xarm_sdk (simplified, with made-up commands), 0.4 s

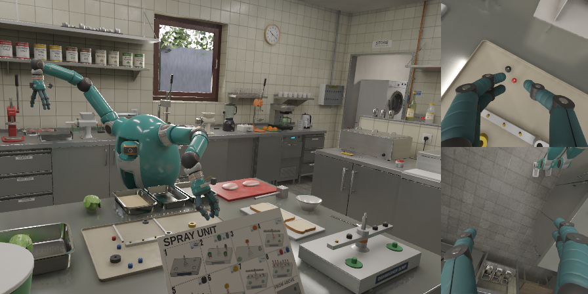R 385 -456 444, 0 0 -100, 0 100 0, 126, tips 0 -75 146, 12 74 147, -12 74 147. L 444 797 123, 7 53 -85, 100 -4 5, 29, tips 0 24 145, 12 -22 146, -12 -23 147. Base. Camera 1498 1455 640, -84 -50 -19, -52 85 6
right.set_servo_cartesian([385.0, -456.2, 444.3, -179.9, -0.1, 180.0])
right.set_gripper_position(850)
right.move_thumb(0.0, -74.9, 145.6)
right.move_index(11.5, 73.6, 146.7)
right.move_middle(-11.5, 73.6, 146.7)
left.set_servo_cartesian([443.8, 796.7, 122.6, 176.5, -32.0, 89.4])
left.set_gripper_position(197)
left.move_thumb(0.0, 23.9, 145.4)
left.move_index(11.5, -22.3, 146.4)
left.move_middle(-11.5, -22.6, 146.5)
base.move(0.0, 0.0, 0.0)

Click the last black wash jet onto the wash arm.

right.set_servo_cartesian([385.4, -456.2, 444.2, -179.9, -0.2, 180.0])
left.set_servo_cartesian([435.2, 833.5, 98.5, 188.1, -37.7, 69.8])
left.set_gripper_position(198)
left.move_thumb(0.0, 23.2, 145.6)
left.move_index(11.5, -22.5, 146.3)
left.move_middle(-11.5, -22.6, 146.2)
base.move(-0.1, 0.0, 0.0)
